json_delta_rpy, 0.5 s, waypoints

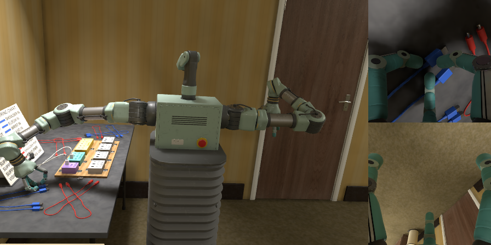R 232 -473 274, 0 0 -100, 100 0 0, 142, tips 0 -82 147, 71 41 147, -71 41 147. L 44 664 13, 20 -42 -88, 38 -80 47, 24, tips 0 20 133, 17 -10 133, -17 -10 133. Base. Camera -1246 154 719, 96 -11 -27, -9 -99 7

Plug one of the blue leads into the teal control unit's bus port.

{"right": {"position": {"x": 0.0, "y": -0.1, "z": -0.1}}, "left": {"position": {"x": 0.1, "y": -0.3, "z": -9.5}, "thumb": {"thumb_x": 0.0, "thumb_y": 0.1, "thumb_z": -0.2}, "index": {"index_x": -0.4, "index_y": 0.3, "index_z": -0.3}, "middle": {"middle_x": 0.4, "middle_y": 0.3, "middle_z": -0.3}}}
